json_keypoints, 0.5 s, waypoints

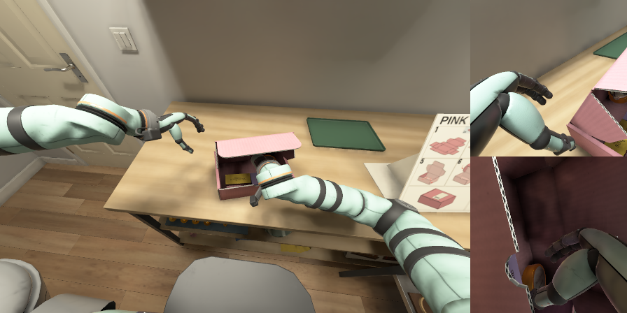R 462 -43 59, 39 -29 -88, 80 57 16, 55, tips 13 5 105, 17 73 106, 4 73 106. L 437 159 202, 7 -46 -88, -97 16 -16, 60, tips 13 -3 104, 18 -75 106, 3 -76 106. Base. Head 6 44. Camera 142 11 508, 62 8 -78, 11 -99 -1
{"right": {"points": [415.2, -8.2, 163.9, 431.2, -64.9, 52.8, 491.8, -21.7, 65.0], "thumb": [12.5, 5.0, 104.8], "index": [17.2, 72.9, 105.7], "middle": [3.7, 73.2, 105.6]}, "left": {"points": [428.8, 213.9, 307.9, 397.8, 165.1, 195.4, 475.8, 152.1, 208.1], "thumb": [12.7, -3.0, 104.4], "index": [17.8, -75.5, 105.8], "middle": [3.2, -75.7, 105.6]}, "base": [0.0, 0.0, 0.000], "head": [0.112, 0.763]}

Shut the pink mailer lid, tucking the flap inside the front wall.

{"right": {"points": [390.9, -56.6, 195.2, 425.1, -99.6, 82.1, 467.0, -38.6, 96.7], "thumb": [12.6, 5.2, 104.8], "index": [17.2, 72.8, 105.7], "middle": [3.7, 73.1, 105.6]}, "left": {"points": [415.0, 181.1, 358.6, 370.7, 152.8, 243.6, 449.9, 140.4, 244.0], "thumb": [12.9, -2.9, 104.4], "index": [17.1, -74.9, 106.1], "middle": [3.2, -76.4, 105.7]}, "base": [0.1, -0.1, 0.000]}
